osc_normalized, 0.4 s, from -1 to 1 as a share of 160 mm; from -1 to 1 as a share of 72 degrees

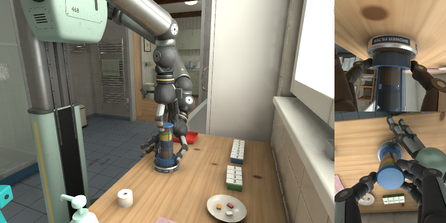R 517 -87 159, 0 0 -100, -1 100 0, 45, tips 0 -31 144, 23 20 146, 0 31 147, -23 22 146. L 517 -79 40, -8 -70 -71, 99 -12 0, 64, tips 0 44 145, 23 -96 135, 0 -38 146, -23 -96 135. Base. Camera 773 -702 385, -36 90 -25, 93 38 0

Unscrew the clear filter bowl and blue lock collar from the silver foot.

[-0.001, 0.003, 0.001, 0.000, 0.000, 0.000, 0.53, 0.000, 0.000, 0.000, 0.000, 0.000, 0.000, 0.000, 0.000, 0.000, 0.000, 0.000, 0.000, -0.015, -0.018, 0.012, 0.001, -0.003, 0.575, 0.22, 0.000, 0.060, 0.021, 0.000, 0.031, 0.021, 0.000, -0.081, 0.057, 0.000, 0.034, 0.029, 0.000, -0.001, -0.001]
